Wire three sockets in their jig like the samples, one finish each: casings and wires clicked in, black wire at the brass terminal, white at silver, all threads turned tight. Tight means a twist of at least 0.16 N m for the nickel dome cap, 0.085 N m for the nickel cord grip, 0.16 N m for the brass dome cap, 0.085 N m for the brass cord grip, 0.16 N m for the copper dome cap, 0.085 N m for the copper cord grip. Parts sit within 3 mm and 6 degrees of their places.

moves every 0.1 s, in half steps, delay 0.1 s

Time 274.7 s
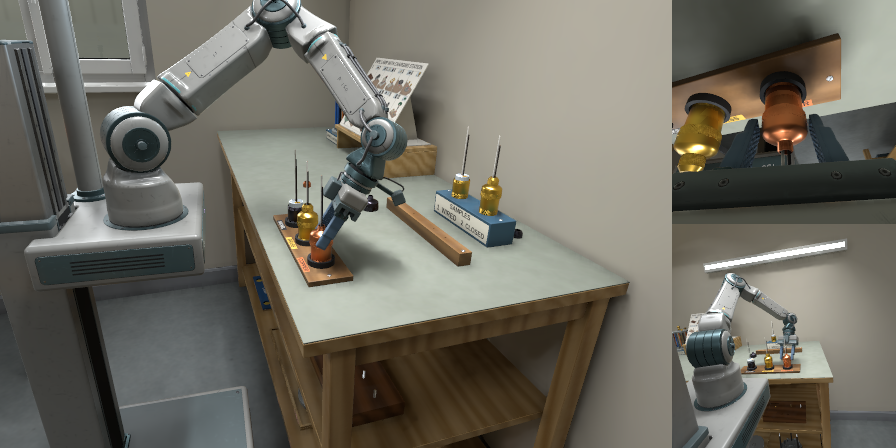C523 R496593446450586495510500401052e472490499

R501502498500438500483
R500506500498512499500
R496508503499576502500
R497510505499612502500
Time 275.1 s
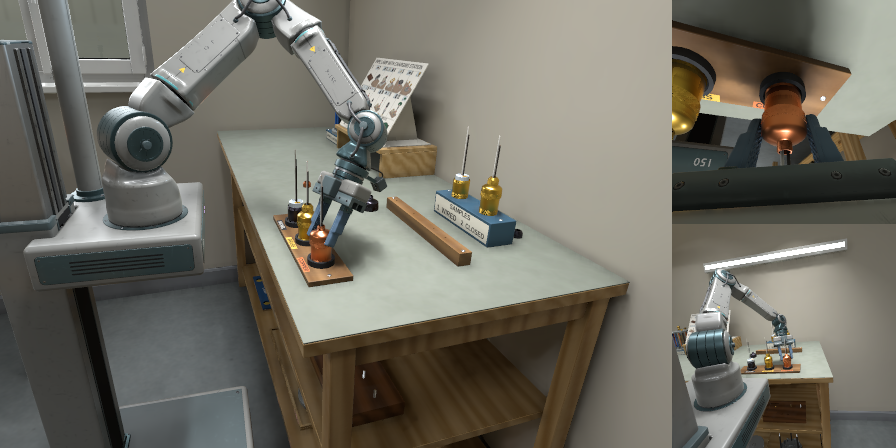C523 R496593445460587470560500420046e465486504

R497510505499626502500e561538453
R499510506499630502500e552532449
R500512504499630502500e542522447
R502510505499630502500e529510450
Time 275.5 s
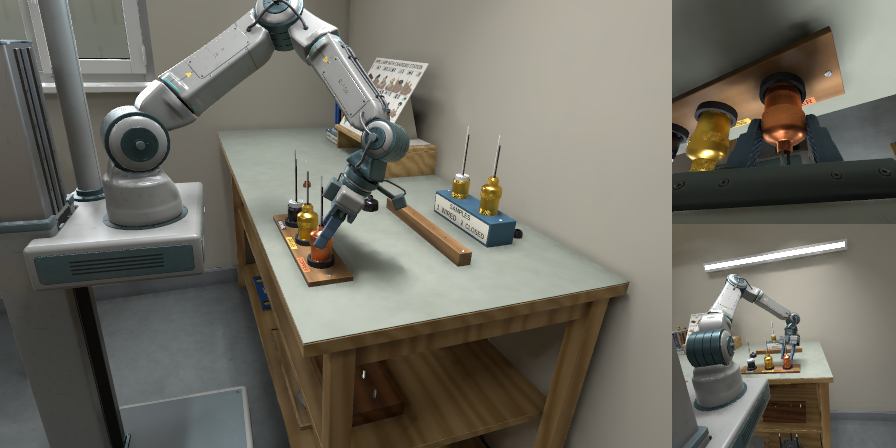C523 R496593446451587508484500401046e476492495

R502510505499632502500e518500458
R504510505501632503500e507494465
R504510505501626503500e499488477
R505510503501618503500e490486488
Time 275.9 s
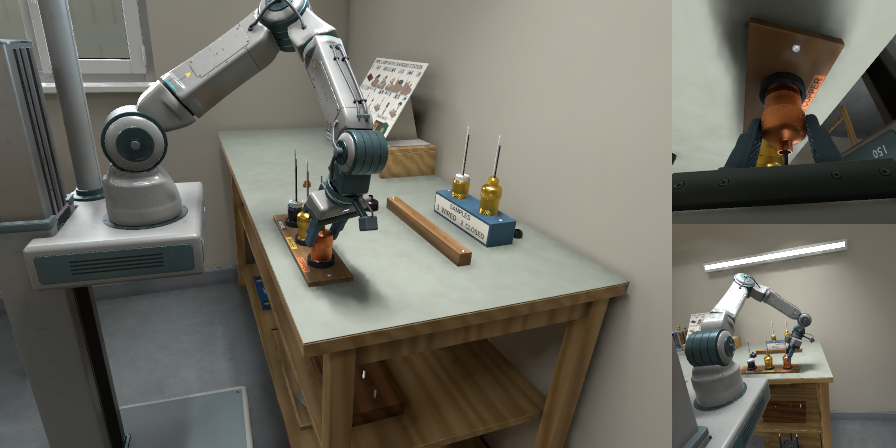C523 R497593446476587543413501450046e479491486

R504508502
R499504502501492503500
R497500501501424503510
R496498500500390500507e515522515
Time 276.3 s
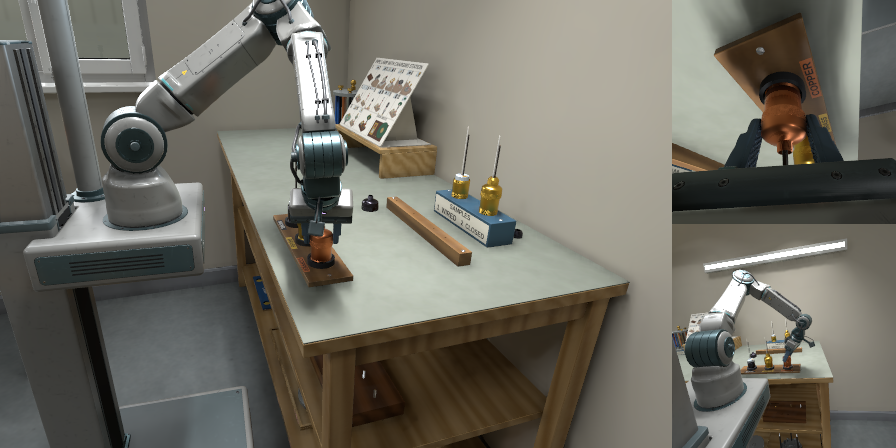C523 R497593447500587550400501498046e477489484

R496498500500380500500
R496498498500376500500
R498500495500374500500e487506545
R498500495500374500500
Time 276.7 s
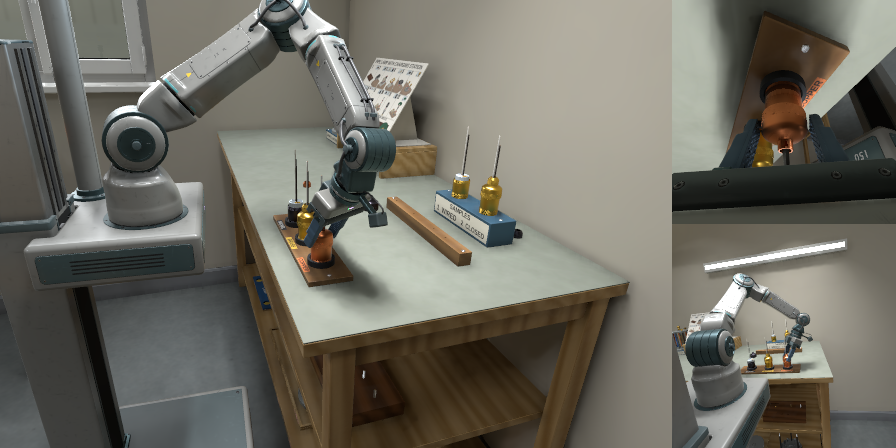C523 R496593447465587535429500429053e478492489

R498500495500374500500
R498500495500374500500e450478555
R501500494498380499500
R501500498498392499500
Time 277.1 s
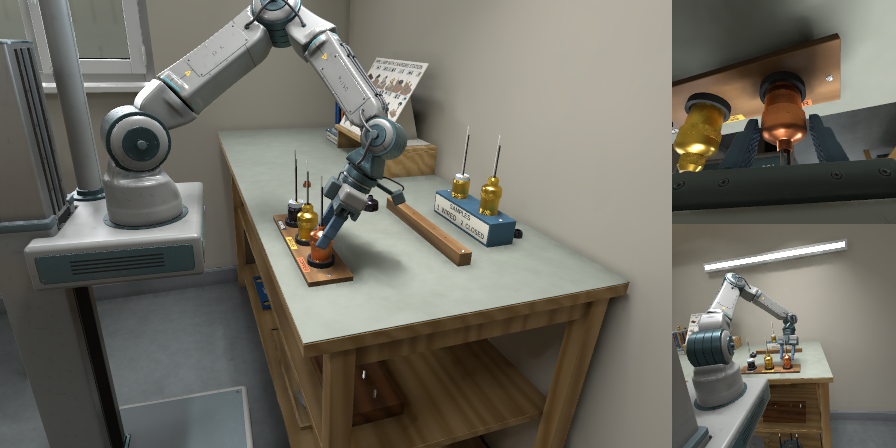C523 R496593445451587490521501402053e472490499

R503502499501438498488
R498506499500512500500e511510501
R496510503499576502500
R495510504499612502500e563542463
